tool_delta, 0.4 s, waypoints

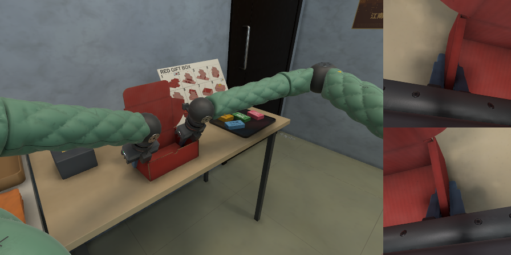R -42 458 750, -34 85 40, 76 -1 65, 9. L -204 460 616, -33 87 37, 76 1 65, 9. Base. Camera 485, -1 46 89, 100 2 0

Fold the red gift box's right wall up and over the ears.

R500500501500500500517 L500500499500500500517
